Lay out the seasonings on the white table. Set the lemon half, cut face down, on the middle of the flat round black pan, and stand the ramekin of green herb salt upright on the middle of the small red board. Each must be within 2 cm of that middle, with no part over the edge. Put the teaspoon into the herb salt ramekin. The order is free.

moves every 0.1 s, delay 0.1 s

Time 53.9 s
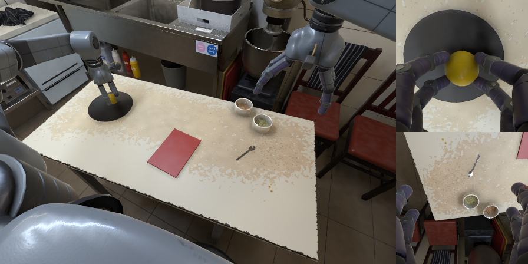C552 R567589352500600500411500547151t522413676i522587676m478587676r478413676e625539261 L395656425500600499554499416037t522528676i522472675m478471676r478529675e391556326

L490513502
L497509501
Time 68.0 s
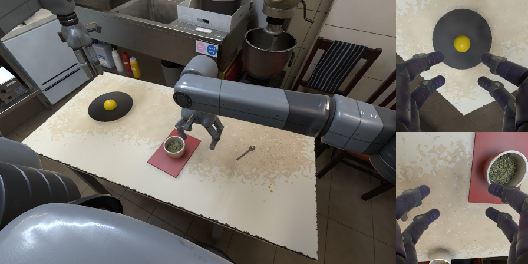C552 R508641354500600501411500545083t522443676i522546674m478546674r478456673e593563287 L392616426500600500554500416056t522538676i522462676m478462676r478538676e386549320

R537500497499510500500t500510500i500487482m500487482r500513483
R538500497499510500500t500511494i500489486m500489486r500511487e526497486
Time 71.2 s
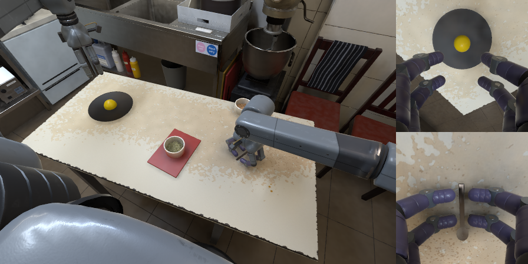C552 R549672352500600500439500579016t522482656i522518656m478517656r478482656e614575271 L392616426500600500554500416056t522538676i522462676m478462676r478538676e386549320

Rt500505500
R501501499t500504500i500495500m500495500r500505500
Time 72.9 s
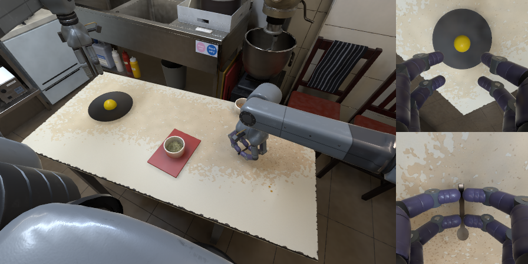C552 R546655352492600495442499582002t522489656i522511656m478511656r478489656e616570270 L392616426500600500554500416056t522538676i522462676m478462676r478538676e386549320

R468476501495503506500e488495512
R457485500494504507500e482501515
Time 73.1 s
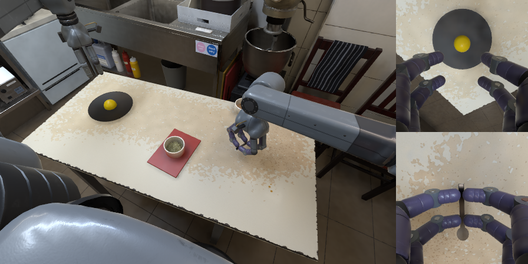C552 R541651352489599493444500583002t522489656i522511656m478511656r478489656e614569273 L392616426500600500554500416056t522538676i522462676m478462676r478538676e386549320

R450490501494504509500e478505517
R447493501495504509500e476506517
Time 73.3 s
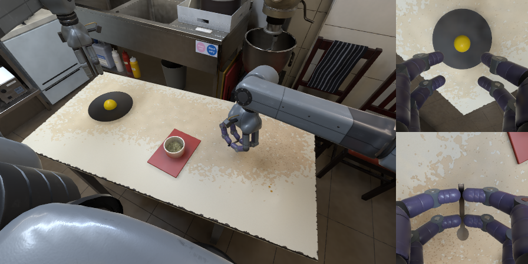C552 R531648352483598489446500584002t522489656i522511656m478511656r478489656e609570276 L392616426500600500554500416056t522538676i522462676m478462676r478538676e386549320

R447493501495505509500
R447493500495505509500
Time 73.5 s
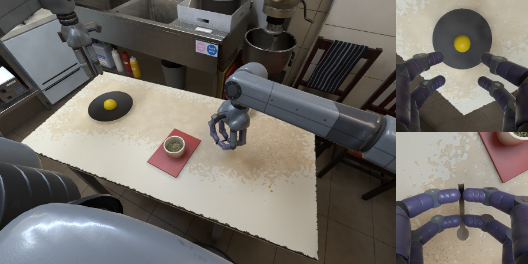C552 R519646352476596486449500586002t522489656i522511656m478511656r478489656e603572280 L392616426500600500554500416056t522538676i522462676m478462676r478538676e386549320

R447492501495504509500
R447493501495504510500
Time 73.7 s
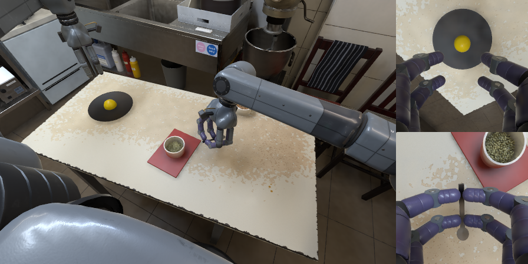C552 R507645352469594483452501588002t522489656i522511656m478511656r478489656e597574283 L392616426500600500554500416056t522538676i522462676m478462676r478538676e386549320

R447493501496505510500e475508510
R448493500496505509500e475508508
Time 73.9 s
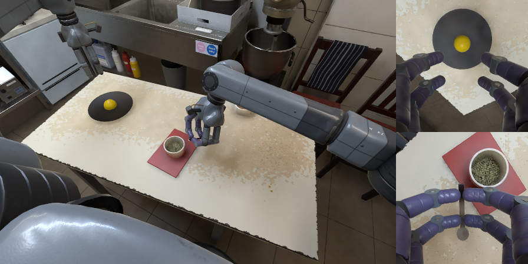C552 R495643353462590480455501589002t522489656i522511656m478511656r478489656e591576285 L392616426500600500554500416056t522538676i522462676m478462676r478538676e386549320

R450493500497505509500e475508508
R456498500497504508500e477508505
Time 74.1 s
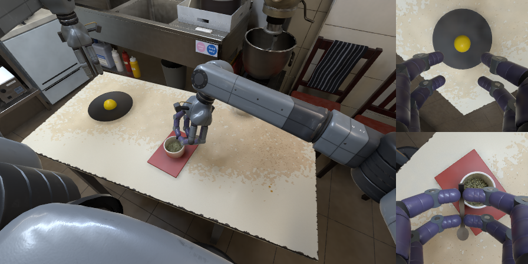C552 R484641353456587479458501591002t522489656i522511656m478511656r478489656e585578287 L392616426500600500554500416056t522538676i522462676m478462676r478538676e386549320

R465503500498503506500
R478509500
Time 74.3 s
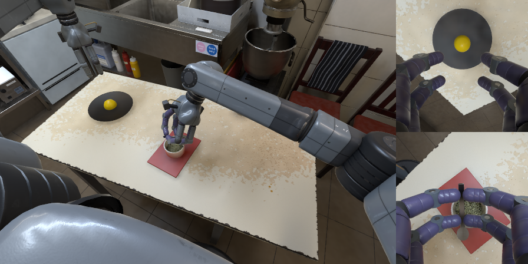C552 R474642353451584478461501592002t522489656i522511656m478511656r478489656e580580289 L392616426500600500554500416056t522538676i522462676m478462676r478538676e386549320

R489512500
R496508500501500501500
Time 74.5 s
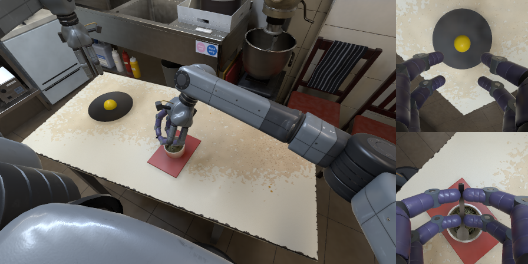C552 R470645353449583478461501592002t522489656i522511656m478511656r478489656e578581289 L392616426500600500554500416056t522538676i522462676m478462676r478538676e386549320

hold
hold
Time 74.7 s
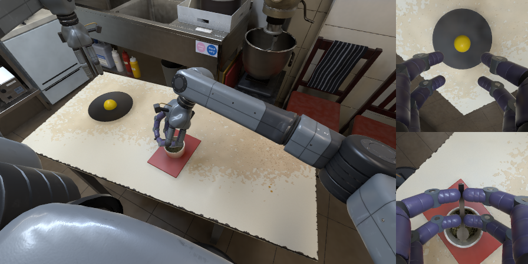C552 R469645353449583478461500592002t522489656i522511656m478511656r478489656e577582289 L392616426500600500554500416056t522538676i522462676m478462676r478538676e386549320

hold
R501508500
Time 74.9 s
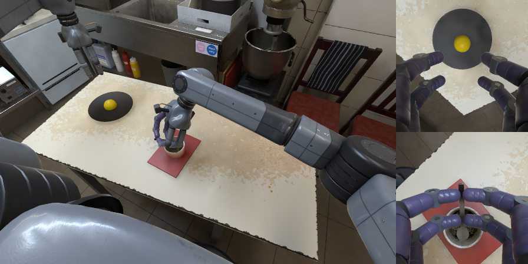C552 R469645353449583478461500592002t522489656i522511656m478511656r478489656e577582289 L392616426500600500554500416056t522538676i522462676m478462676r478538676e386549320

R501515500
R501518500
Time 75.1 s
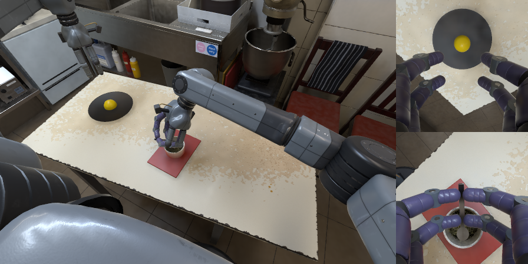C552 R469648353449583478461500592002t522489656i522511656m478511656r478489656e577583288 L392616426500600500554500416056t522538676i522462676m478462676r478538676e386549320

R501517501
R500513500
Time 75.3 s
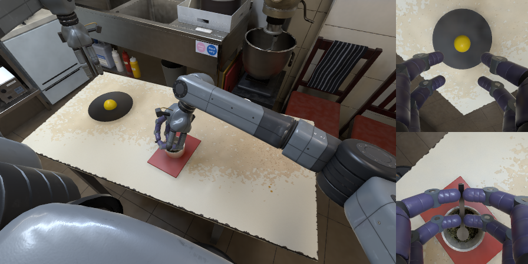C552 R470652353449583478461500592002t522489656i522511656m478511656r478489656e576585288 L392616426500600500554500416056t522538676i522462676m478462676r478538676e386549320

R500508500t500501499i500497498m500496498r500504498
R500503500t500501500i500499499m500499499r500501499
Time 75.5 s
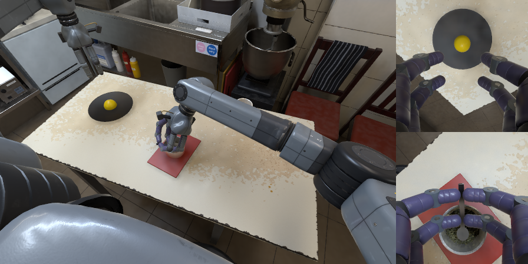C552 R469654353449583478461500592002t522489656i522511656m478511656r478489656e575586287 L392616426500600500554500416056t522538676i522462676m478462676r478538676e386549320

Rt500499500i500501500m500501500r500499500
Rt500498500i500502500m500502500r500498500
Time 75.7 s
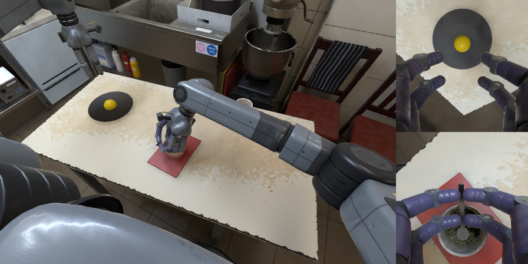C552 R469655353449583478461500592002t522489656i522511656m478511656r478489656e575586287 L392616426500600500554500416056t522538676i522462676m478462676r478538676e386549320

Rt500496500i500504500m500504500r500496500
Rt500493500i500507500m500507500r500493500
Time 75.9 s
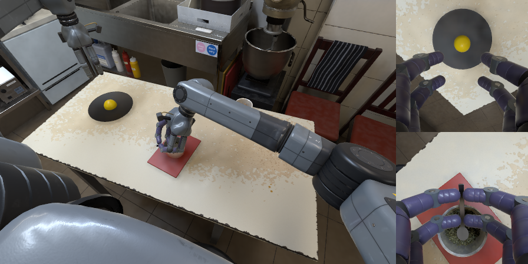C552 R469655353449583478461500592004t522488656i522512656m478512656r478488656e575586287 L392616426500600500554500416056t522538676i522462676m478462676r478538676e386549320

hold
hold
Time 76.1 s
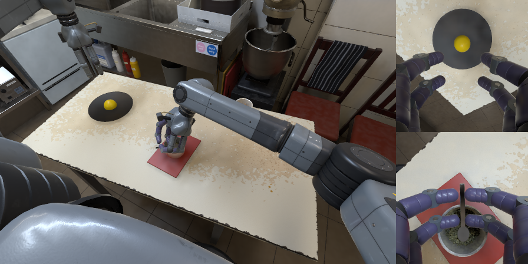C552 R469655353449583478461500592014t522483656i522516656m478517656r478483656e576586287 L392616426500600500554500416056t522538676i522462676m478462676r478538676e386549320

Ri500502500
hold
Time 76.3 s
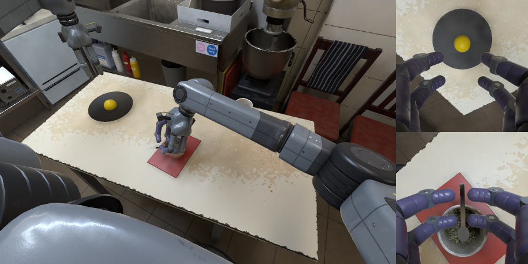C552 R469655353449583478461500592018t522481656i522518656m478518656r478482656e576586287 L392616426500600500554500416056t522538676i522462676m478462676r478538676e386549320

hold
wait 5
R505493502
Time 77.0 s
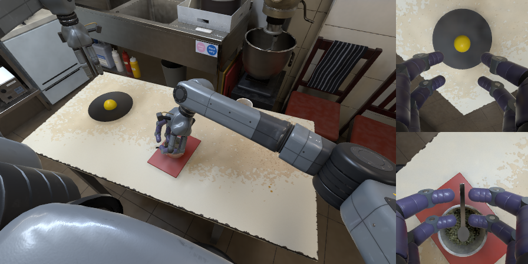C552 R469655353449583478461500592018t522481656i522518656m478518656r478482656e576586287 L392616426500600500554500416056t522538676i522462676m478462676r478538676e386549320

R509486503t500496500i500504500m500504500r500496500
R508484503501500498500t500488501i500512500m500512500r500488500e507488503
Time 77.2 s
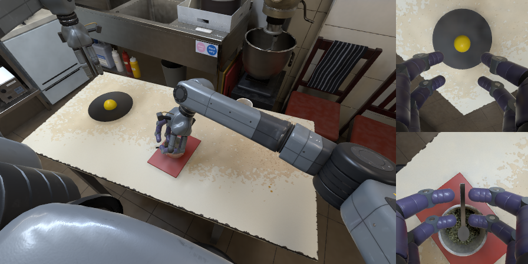C552 R471653354449583478461500592018t522481656i522518656m478518656r478482656e577585287 L392616426500600500554500416056t522538676i522462676m478462676r478538676e386549320

R506485501502500495500t500483505i500520509m500520509r500480509
R505481501504500491500t500482515i500521518m500521518r500479518
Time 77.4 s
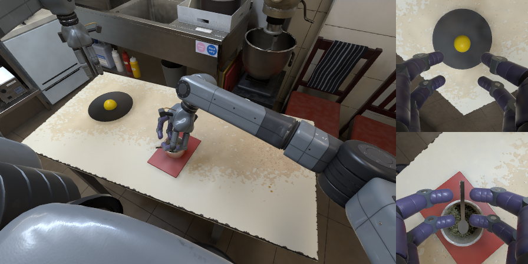C552 R472649354450584479461500592031t522474656i522525656m478525656r478475656e578581289 L392616426500600500554500416056t522538676i522462676m478462676r478538676e386549320

R506475499505500487500t500485517m500515516r500485516
R507471495506500485500i500508510m500508510r500492510
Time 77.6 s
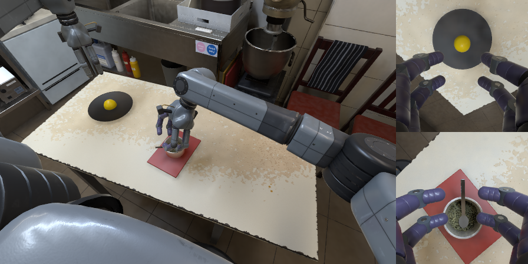C552 R474645355457589482461500592058t522462666i522540669m478540669r478460669e579576290 L392616426500600500554500416056t522538676i522462676m478462676r478538676e386549320

R510471490507500484500
R511472484507500483500t500497502m500501501r500499501e503468505
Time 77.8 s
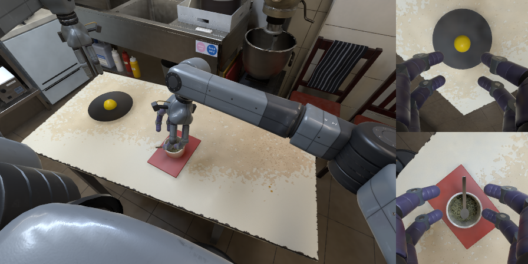C552 R476638353468594487462500592068t522456674i522544674m478544674r478456674e580570291 L392616426500600500554500416056t522538676i522462676m478462676r478538676e386549320

R511474481506500483500t500499500e501468504
R509478481506500485500e500471503
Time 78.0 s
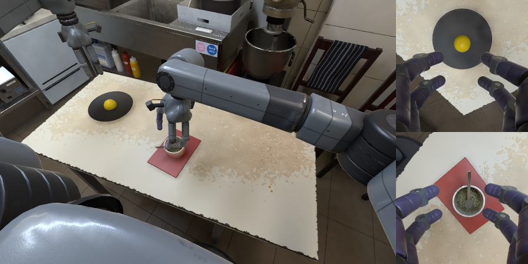C552 R479633350480598492462499592070t522455675i522545674m478544674r478455675e580563292 L392616426500600500554500416056t522538676i522462676m478462676r478538676e386549320

R508481483505500487500e497475503
R506485487504500489500
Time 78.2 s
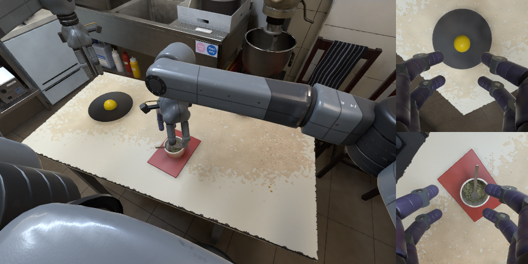C552 R481628346490599497462499592070t522455675i522544675m478544674r478455674e580557293 L392616426500600500554500416056t522538676i522462676m478462676r478538676e386549320

R504490490502500492500
R503495494
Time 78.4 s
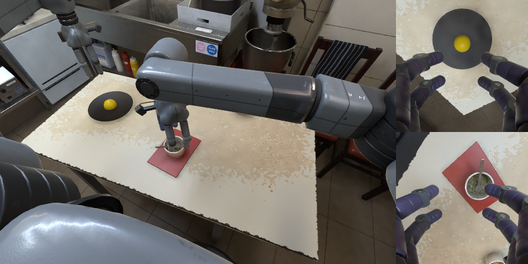C552 R482625344498600500462499592070t522456675i522544675m478544674r478455674e580554293 L392615426500600500554500416056t522538676i522462676m478462676r478538676e386549320

R501498499500500499500
hold
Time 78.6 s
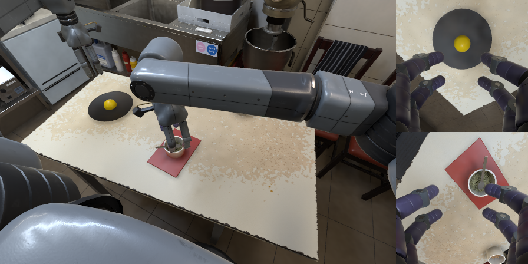C552 R483624343500600500462500593070t522456675i522544675m478544674r478455674e580553293 L392615426500600500554500416056t522538676i522462676m478462676r478538676e386549320

hold
R500500499
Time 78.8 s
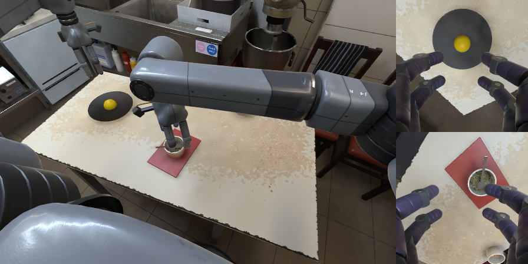C552 R483624343500600500462500592070t522456675i522544675m478544674r478455674e579553293 L392615426500600500554500416056t522538676i522462676m478462676r478538676e386549320

hold
hold
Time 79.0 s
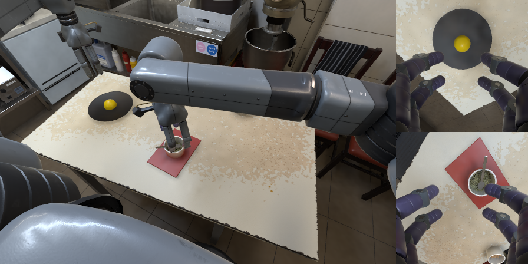C552 R483624343500600500462500592070t522456675i522544675m478544674r478455674e579553293 L392615426500600500554500416056t522538676i522462676m478462676r478538676e386549320

hold
hold
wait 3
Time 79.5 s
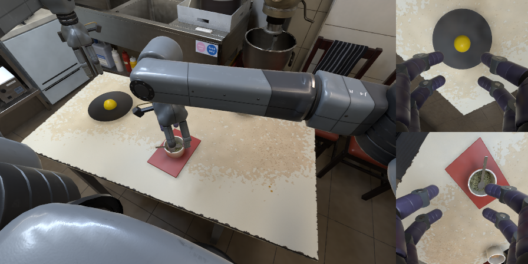C552 R483624343500600500462500592070t522456675i522544675m478544674r478455674e579553293 L392616426500600500554500416056t522538676i522462676m478462676r478538676e386549320

hold
hold
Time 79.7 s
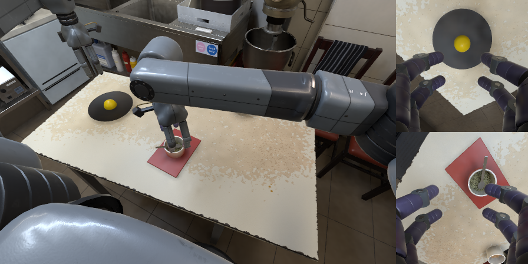C552 R483624343500600500462500592070t522456675i522544675m478544674r478455674e579553293 L392615426500600500554500416056t522538676i522462676m478462676r478538676e386549320

hold
hold
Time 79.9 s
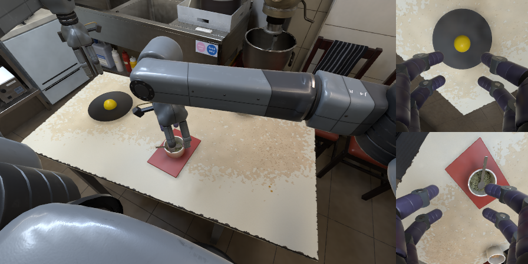C552 R483624343500600500462500592070t522456675i522544675m478544674r478455674e579553293 L392615426500600500554500416056t522538676i522462676m478462676r478538676e386549320

hold
hold
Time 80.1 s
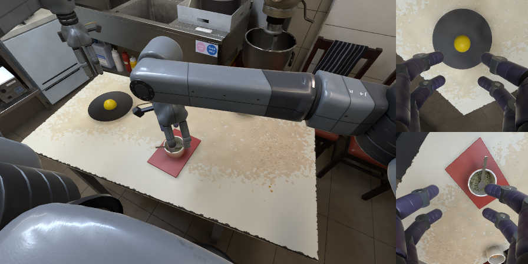C552 R483624343500600500462500592070t522456675i522544675m478544674r478455674e579553293 L392615426500600500554500416056t522538676i522462676m478462676r478538676e386549320

hold
hold
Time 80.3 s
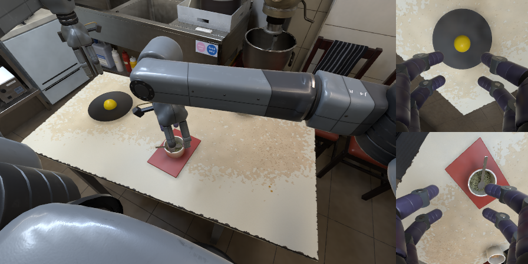C552 R483624343500600500462500592070t522456675i522544675m478544674r478455674e579553293 L392615426500600500554500416056t522538676i522462676m478462676r478538676e386549320

done
